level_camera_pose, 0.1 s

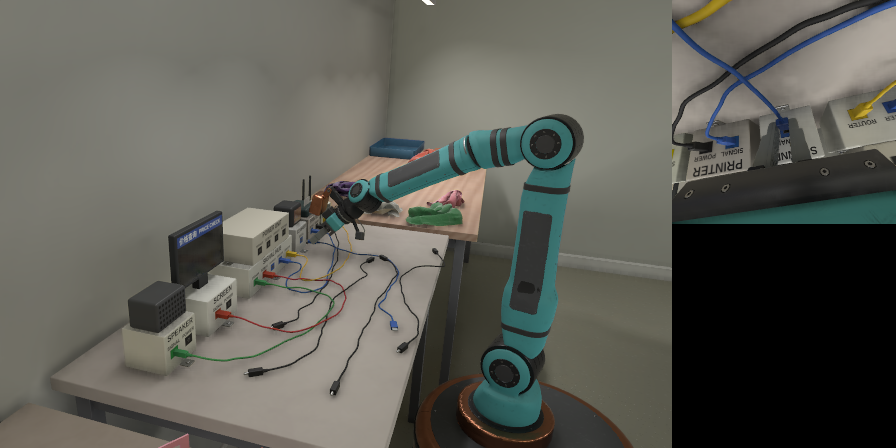R -46 552 1529, -67 71 21, -30 0 -95, 15. Camera 602, 1 31 95, 100 -4 0
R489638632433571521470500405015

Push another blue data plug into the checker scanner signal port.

R487638633433571521470500405000
